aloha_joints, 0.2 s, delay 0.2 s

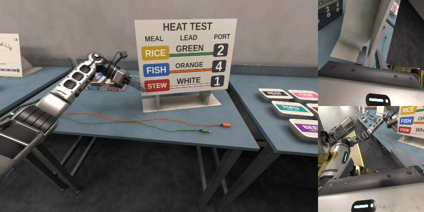R joints 51 52 -1 111 -47 90 -10, 337 -189 370, -3 95 -31, 97 -6 -26, 110. L joints 56 41 -30 63 -76 85 -45, 575 242 135, 21 -82 -53, -85 -42 31, 26. Torso joints 416. Base. Head 17 38. Camera 123 26 423, 75 23 -61, 30 -95 0
[0.979, 0.713, -0.519, 1.105, -1.330, 1.492, -0.787, 0.24, 0.898, 0.906, -0.023, 1.933, -0.816, 1.574, -0.176, 1.00, 0.416, 0.000, 0.000, 0.000, 0.302, 0.660]

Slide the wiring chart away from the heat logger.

[0.971, 0.697, -0.527, 1.109, -1.340, 1.470, -0.785, 0.24, 0.898, 0.906, -0.023, 1.933, -0.816, 1.574, -0.176, 1.00, 0.416, 0.000, 0.000, 0.000, 0.302, 0.660]
